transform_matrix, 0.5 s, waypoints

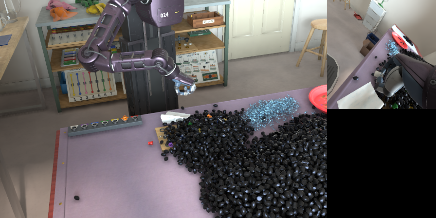R 361 -94 87, -3 2 -100, 38 93 1, 4, tips 15 26 90, 15 49 92, 5 37 57, -9 34 52, -18 33 46. Base. Camera 1402 -781 733, -76 42 -49, 52 85 -7
matrix: -0.925 0.378 -0.027 0.361 0.377 0.926 0.025 -0.094 0.035 0.013 -0.999 0.087; gripper: 0.004; thumb: 0.015 0.026 0.090; index: 0.015 0.049 0.092; middle: 0.005 0.037 0.057; ring: -0.009 0.034 0.052; little: -0.018 0.033 0.046
base: 0.000 0.000 0.000

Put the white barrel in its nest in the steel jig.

matrix: -0.827 0.355 0.435 0.299 0.321 0.935 -0.152 -0.293 -0.461 0.014 -0.887 0.087; gripper: 0.000; thumb: 0.015 0.029 0.090; index: 0.016 0.046 0.090; ring: -0.009 0.034 0.051
